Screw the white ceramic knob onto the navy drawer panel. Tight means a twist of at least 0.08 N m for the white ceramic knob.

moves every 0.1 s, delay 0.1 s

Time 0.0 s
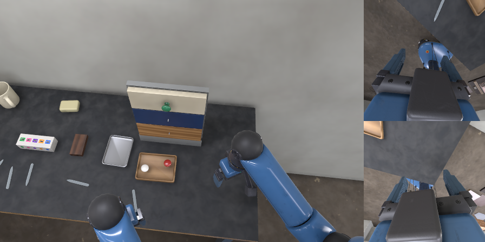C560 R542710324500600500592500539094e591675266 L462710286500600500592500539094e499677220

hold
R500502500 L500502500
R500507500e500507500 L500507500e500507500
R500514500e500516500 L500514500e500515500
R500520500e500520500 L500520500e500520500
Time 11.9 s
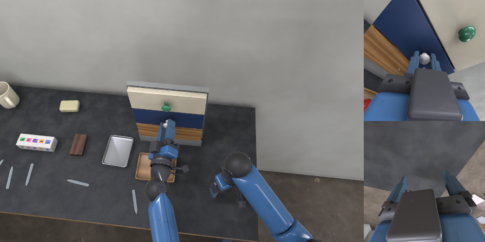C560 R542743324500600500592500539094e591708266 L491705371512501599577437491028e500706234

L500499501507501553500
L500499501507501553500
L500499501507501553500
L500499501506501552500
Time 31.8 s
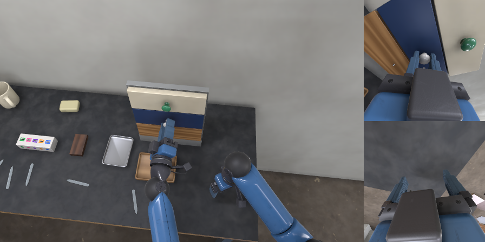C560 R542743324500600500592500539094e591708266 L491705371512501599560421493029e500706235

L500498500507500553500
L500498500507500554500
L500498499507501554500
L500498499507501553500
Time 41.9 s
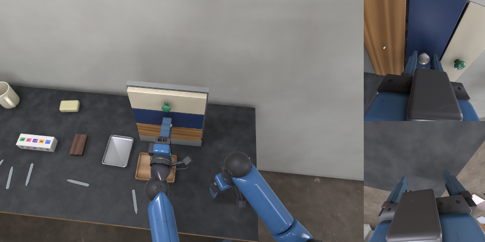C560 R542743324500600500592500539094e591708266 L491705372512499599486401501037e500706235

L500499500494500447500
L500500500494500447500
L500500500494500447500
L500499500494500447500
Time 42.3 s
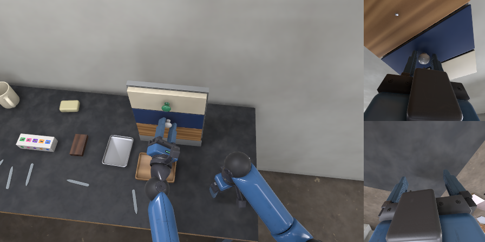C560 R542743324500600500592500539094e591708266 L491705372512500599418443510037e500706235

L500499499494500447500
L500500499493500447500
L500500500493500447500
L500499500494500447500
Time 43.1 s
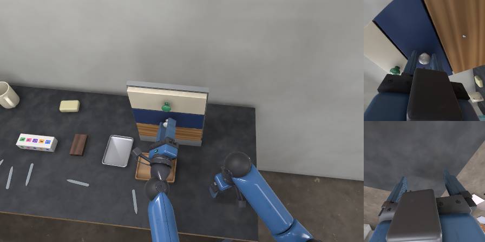C560 R542743324500600500592500539094e591708266 L491705372512500599438578508037e500706235

L500500500505500542500
L501499500506500552500
L501499500507500554500
L500499500507500554496
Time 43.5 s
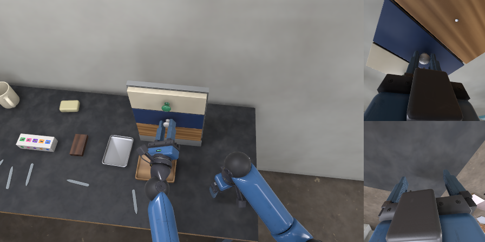C560 R542743324500600500592500539094e591708266 L491705372512500599408537511029e500706235

L500499500506500554500
L500499500506500553500
L500499500507500553500
L500499500507500554500
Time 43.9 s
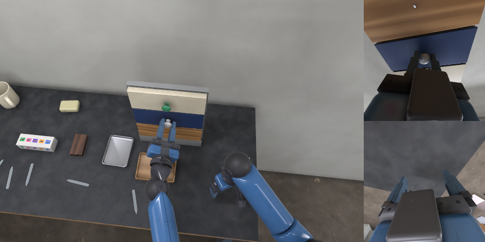C560 R542743324500600500592500539094e591708266 L491705372512500599411456511029e500706235

L500499500507500553500
L500499500507500553500
L500499500507500554500
L500499500507500554500
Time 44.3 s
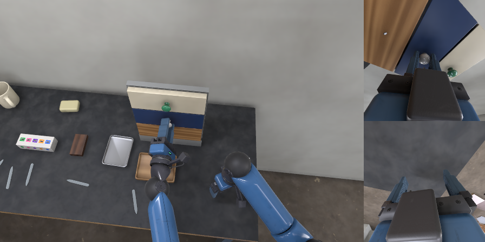C560 R542743324500600500592500539094e591708266 L491705372512500599472404504029e500706235

L500498500507500553500
L500498499507500553500
L500498499507500554500
L500498499507500553500
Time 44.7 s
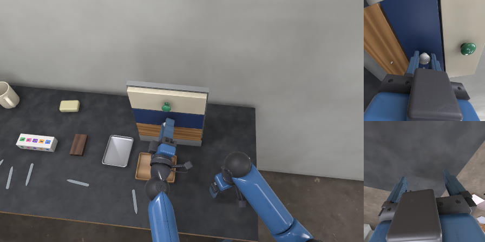C560 R542743325500600500592500539094e591708266 L491705372512501599552415494029e500706235

L500498499507500553500
L500498499507500553500
L500498499507501554500
L500498499507501554500
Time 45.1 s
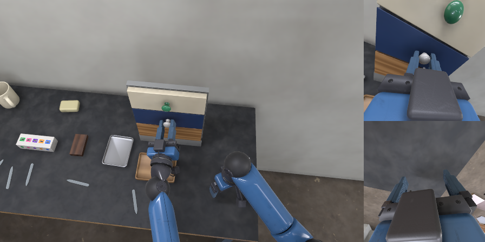C560 R542743325500600500592500539094e591708266 L491705372511501599597480489029e500706235

L500498499507501554500
L500498499507500554500
L501498499507500553500
L501498499506500553500
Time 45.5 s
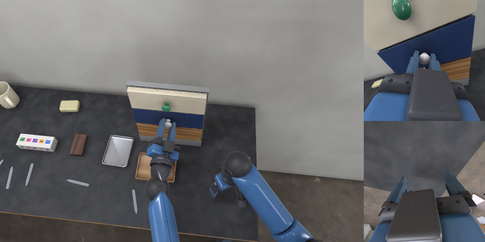C560 R542743325500600500592500539094e591708266 L491705372512500599580560491029e500706235

L501498499507500554500
L501498499507500554500
L501498499506500550500
L501498499504500530500
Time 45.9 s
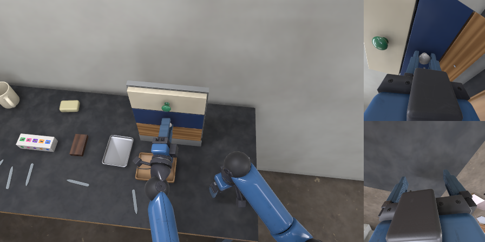C560 R541743325500600500592500539094e591708266 L491705372512500599520598498029e500706235

L501499499502500510500
hold
hold
L501499499500501498514
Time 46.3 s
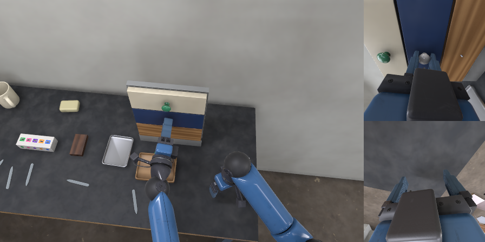C560 R542743325500600500592500539094e591708266 L491705372511500599483598502029e500706235

L501499500499501493508
L501499500497500475500
L500499499495500457500
L500500499494500449500
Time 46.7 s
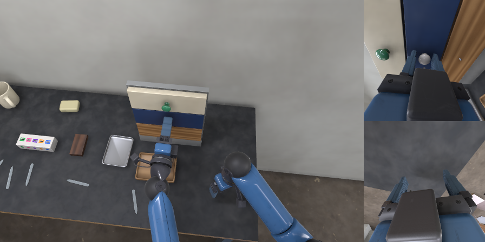C560 R542743324500600500592500539094e591708266 L491705372512500599501600500037e500706235

L500500500494500447500
L500500500494500446500
L500499500494500447500
L500500500493500447500
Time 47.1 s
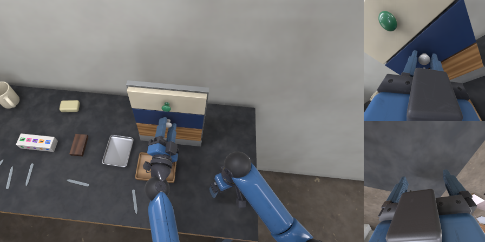C560 R542743324500600500592500539094e591708266 L491705372512500599573568491037e500706235

L500500500493500447500
L500499500494500447500
L500499500494500447500
L500500500494500447500
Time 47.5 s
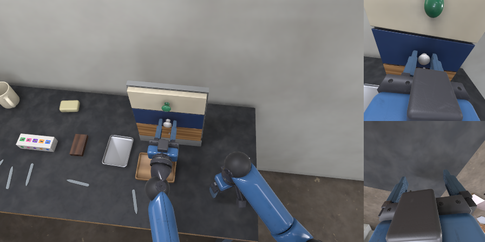C560 R542743324500600500592500539094e591708266 L491705372512500599599493488037e500706235

L500500499494500447500
L501500499494501447500
L500499500494501447500
L500499500493500447500
